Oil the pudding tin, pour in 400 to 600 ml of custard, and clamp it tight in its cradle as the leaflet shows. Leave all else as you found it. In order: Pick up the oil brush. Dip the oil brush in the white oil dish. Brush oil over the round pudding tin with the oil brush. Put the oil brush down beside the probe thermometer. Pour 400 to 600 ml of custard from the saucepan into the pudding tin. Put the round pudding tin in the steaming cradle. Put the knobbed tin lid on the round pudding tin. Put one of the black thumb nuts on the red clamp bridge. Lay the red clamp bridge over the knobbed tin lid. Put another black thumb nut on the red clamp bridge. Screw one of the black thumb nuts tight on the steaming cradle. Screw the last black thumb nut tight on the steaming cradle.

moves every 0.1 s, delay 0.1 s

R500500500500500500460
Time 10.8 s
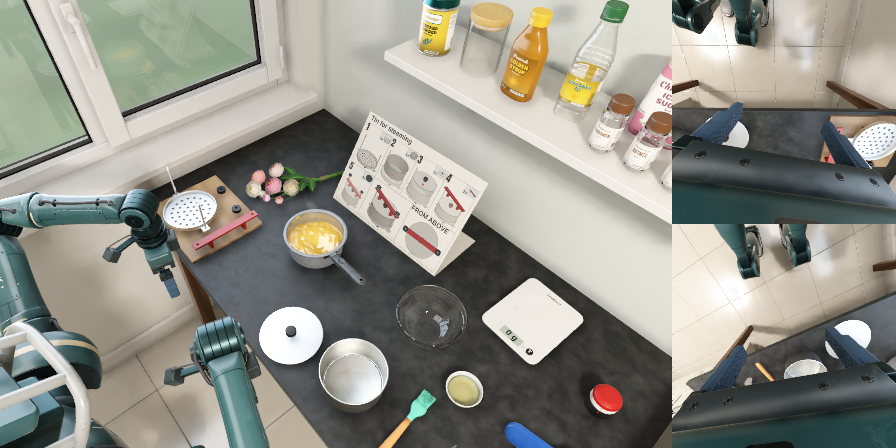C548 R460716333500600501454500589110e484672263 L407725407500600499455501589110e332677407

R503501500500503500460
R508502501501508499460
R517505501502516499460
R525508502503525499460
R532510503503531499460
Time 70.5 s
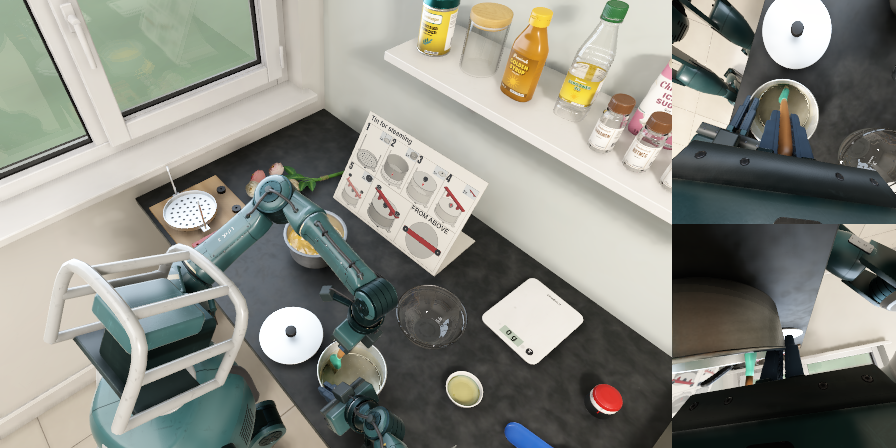C548 R496761357448561561424501435005e533700255 L507736370474596508566512574013e473679423

L500494500484507508500
L495485501495518502500
L494486500500516500500
hold
hold
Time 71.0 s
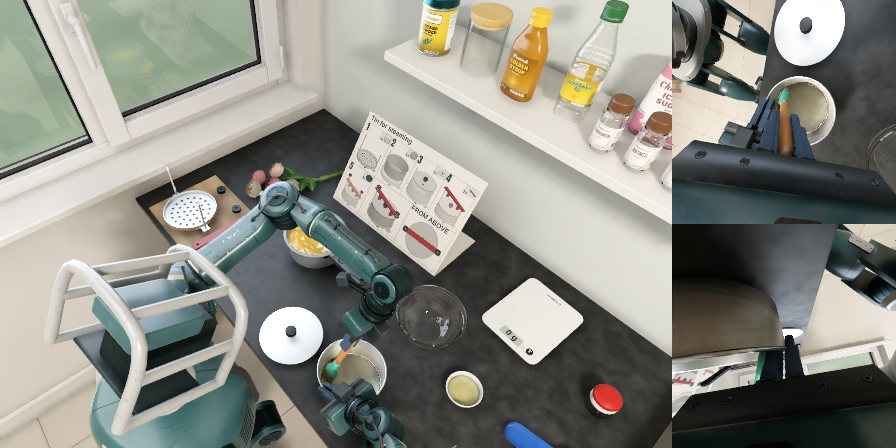C548 R496761357448560561424501435005e533700255 L508733368464593494574533559014e474685425

L498500501
L498499502502502501500
L495492506507510495500
L493485511512518488500e490477498
L496486516513515483500e484475503
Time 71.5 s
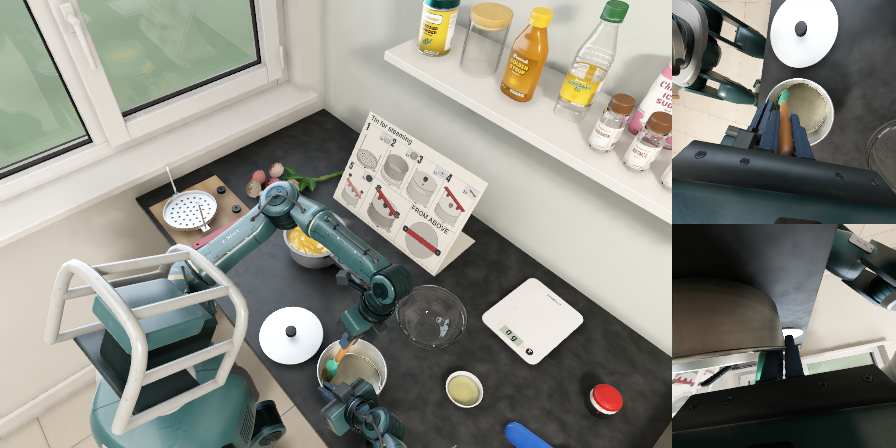C548 R497761357449561561424501435005e533700255 L507732370466594499578529556014e474683425

L503492518511508482500
L510497516508503483500
L514498511506502483500
L517499505502502484500
L520499502499501484500
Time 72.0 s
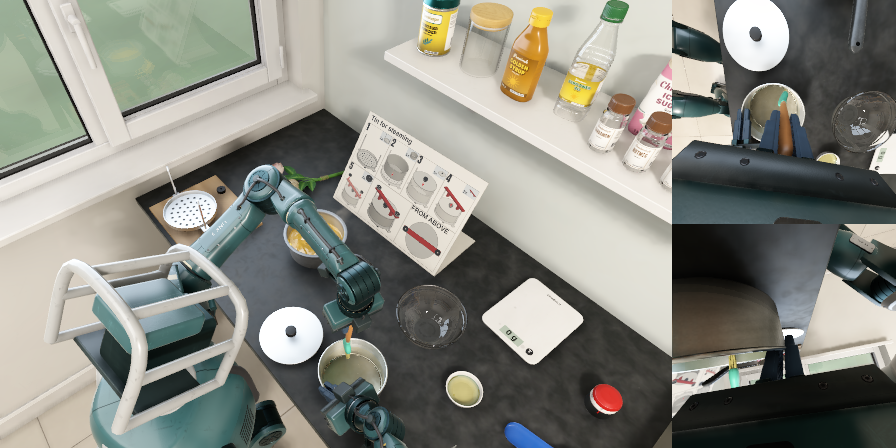C548 R497761358449561561424501435005e533700255 L509728377498598518589494545014e467675428

L522499498495501485500
L522499495492501486500
L518499488489501488500
L514499482487501491500e498507507
L507499478483502497500e499511508
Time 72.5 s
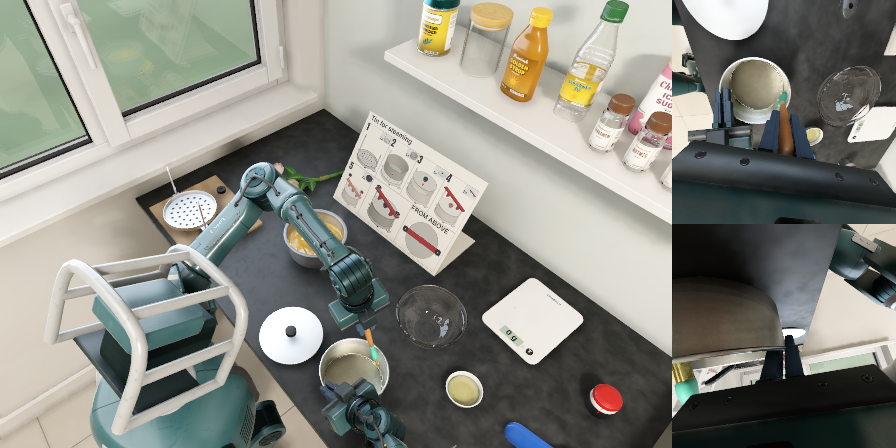C548 R497761358450561561423501436005e533700255 L519728374519598505587481545014e464678433

L501500477479502503500e500518511
L499502478478502511500e506522507
L497502479479502515500
L484503485483502510500
L472505492486501504500
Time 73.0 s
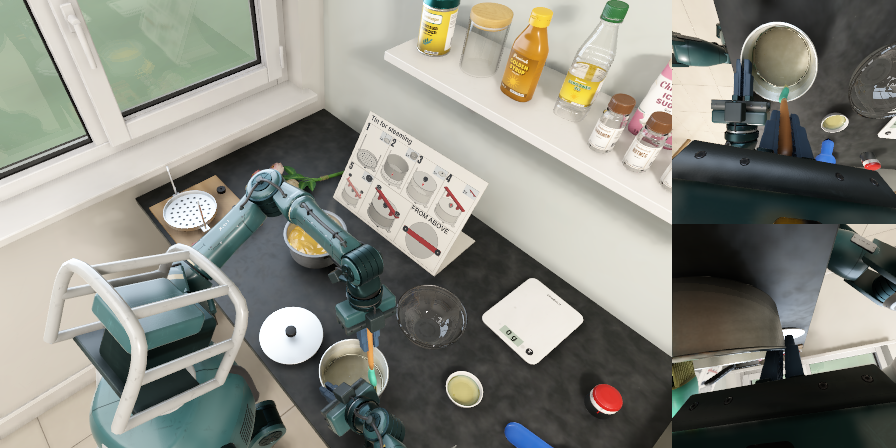C548 R497761357450561561423501436005e533700254 L519728364507597475589505545014e467686435

L483506497492502511500
L504507497497504524500
L517507495500506532500
L516506495501504530500e536507458
L502503497498496508500
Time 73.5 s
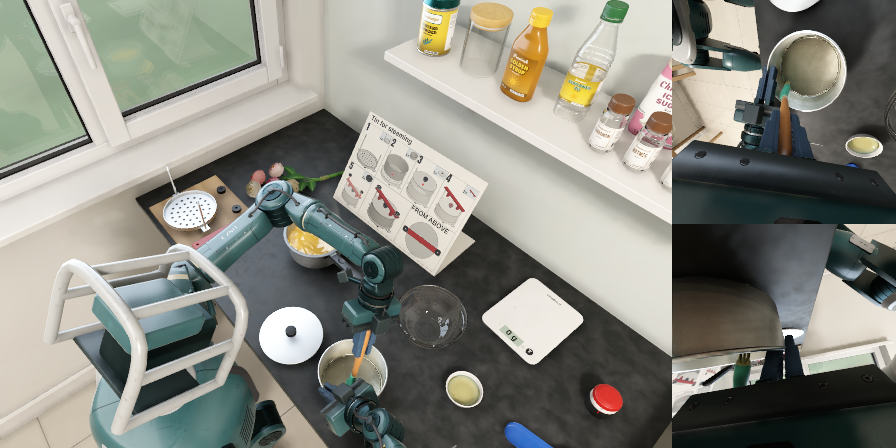C548 R497761357449561561424501436005e533700255 L516731363478592467585535540014e473692431

L488499498494487486500
L480496501492481474500
L483494501493480474500
L503494499498479486500
L523493498504477498500
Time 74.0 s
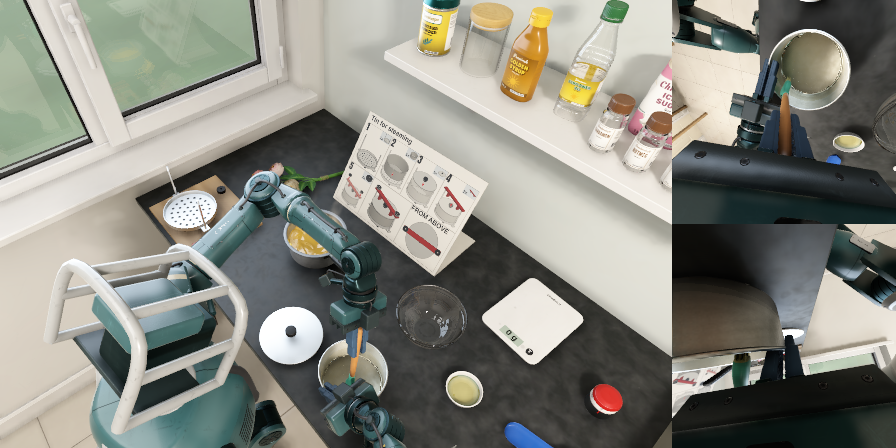C548 R497761357449561561423501436005e533700255 L512731363503592460579522557014e461691442

L529494499511473501500e513471476
L521494500516472497500e508462472
L512495504519475494500
L508497508520480495500
L506498514519487498500
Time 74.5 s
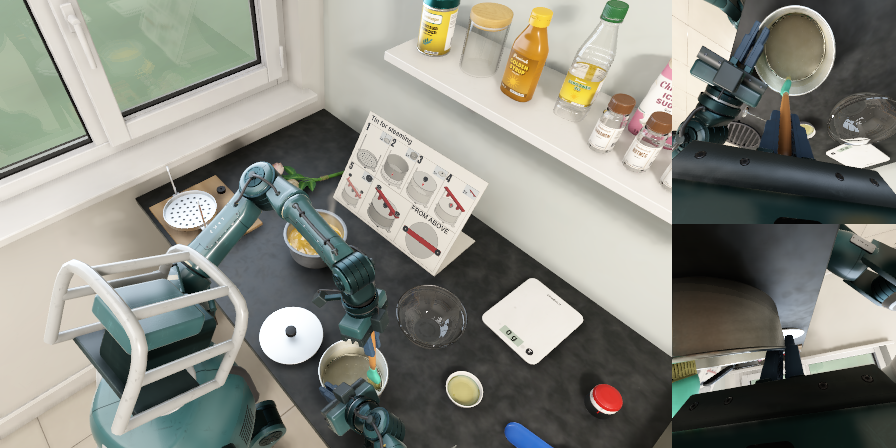C548 R497761357449561561423501436005e533700255 L521728364522597486548502588013e464676432

L503498519517494502500
L496499521515498506500
L487500520513498509500
L477501514510498513500
L471502507506499515500e500495495
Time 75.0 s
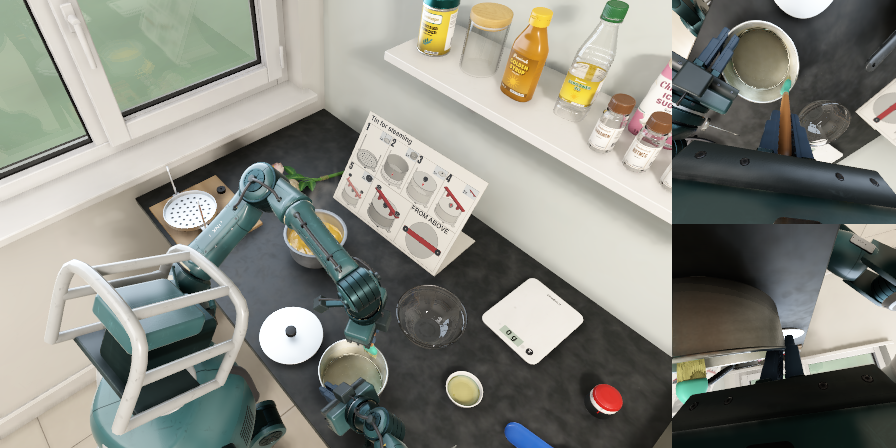C548 R497761357449561561424501435005e533700255 L520727372515597516537479590014e466670423

L469502503503499517500
L471502499501499518500
L480503493497498520500
L489504489494498520500
L495503491495499514500
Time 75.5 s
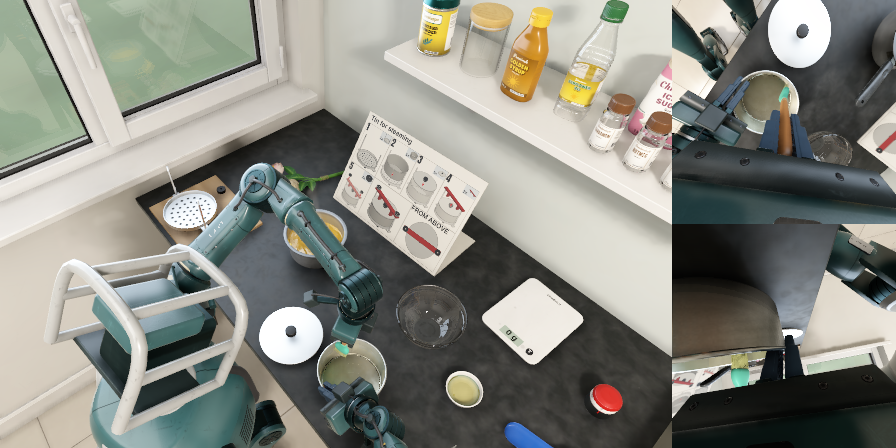C548 R496761358448561560424501434005e533700255 L507728372488598517539489591014e467670423

hold
hold
hold
L503504495492498510500
L506506493485499515500
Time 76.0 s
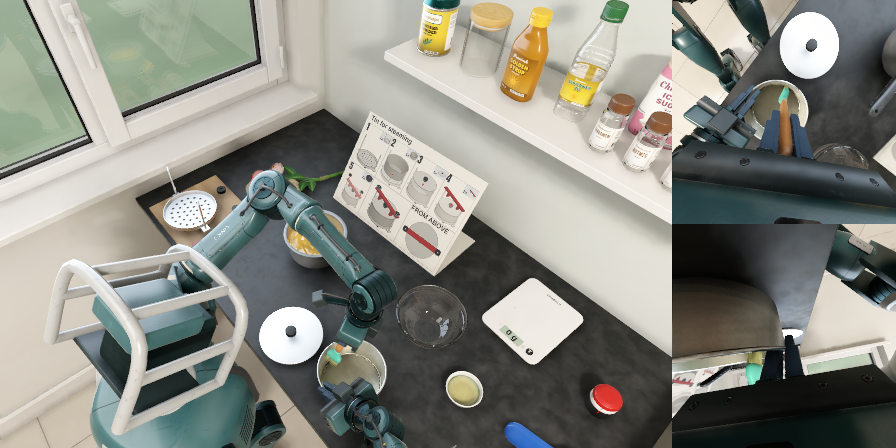C548 R496761357448561560424501435005e533700255 L506728370478597512539498592013e470673421

L500503501492509507500e504509503
L491496512504521493500
L490493518510526485500
L498495520509524485500
L508497516506515486500
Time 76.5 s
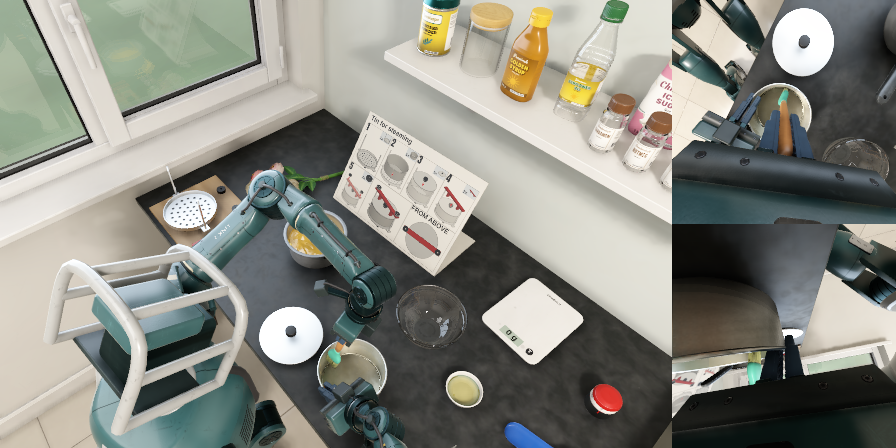C548 R496761357449561561424501435005e533700255 L506728372480597512558502581014e469674424

L514498512505507484500
L518499508503503484500
L521498505500502484500
L523498502496501485500e492499508
L523498496493501485500
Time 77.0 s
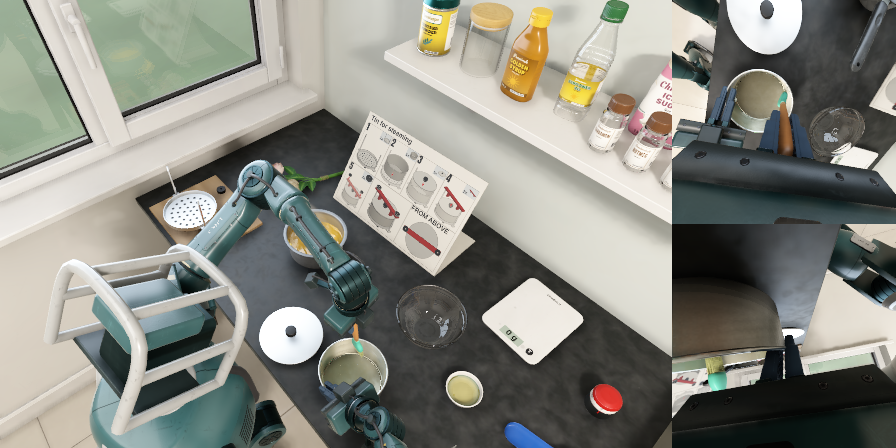C548 R497761358449561561424501436005e533700255 L512728377508598516568482571014e464674430

L518499484490501488500
L512500474487501491500
L507500471482501497500
L505500475478501503500
L505501481478502511500
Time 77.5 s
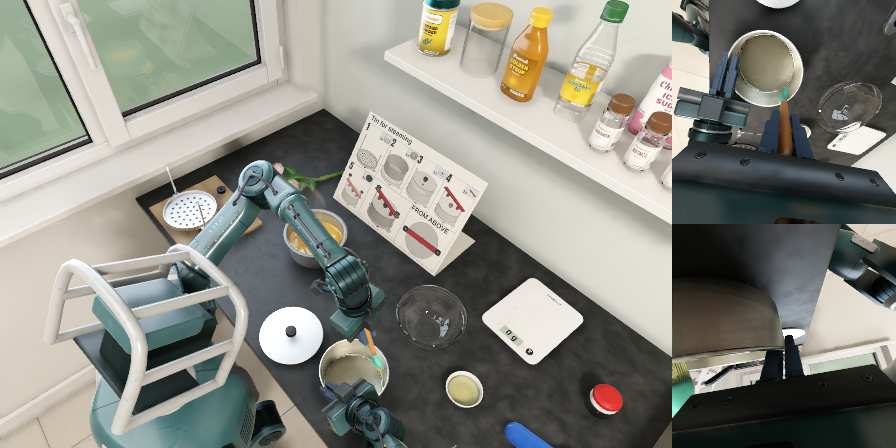C548 R497761357450561561423501436005e533700255 L519728369521598495567489573014e464677433

L502502484480503515500
L486503489483502509500e496518513
L472505495485500503500e481515524
L480507502487501509500e491518516
L501509505488504522500e515523496
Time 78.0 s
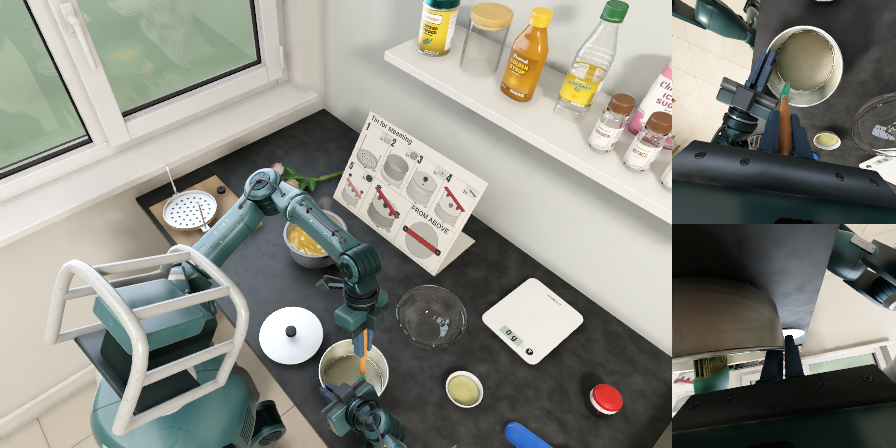C548 R497761357450561561423501436005e533700255 L514729363505594467568521570014e463687439

L514512506489506531500e529525482
L514511506490506529500
L508505503495503517500
L501499500501501504500
L498495499508500494500
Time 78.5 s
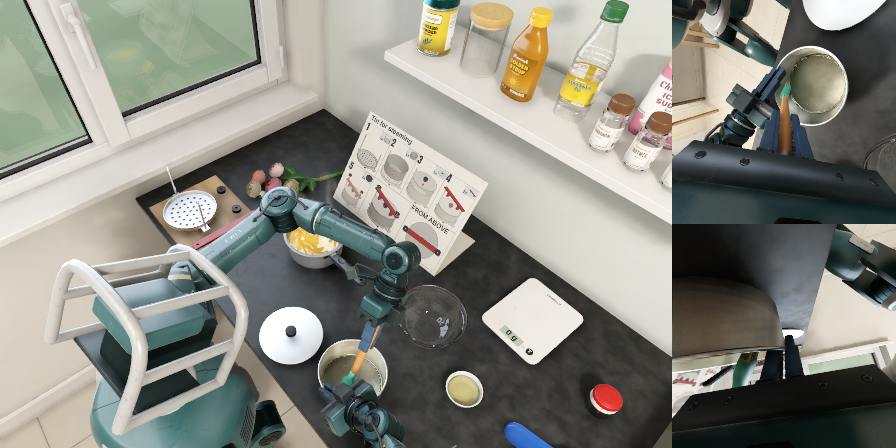C548 R497761357449561561423501436005e533700255 L518734367468584456558554561014e473696433

L498494502512500490500
L499493503514500488500
L498492503515500488500
L499492503515500488500e493475495
L499492503515500488500
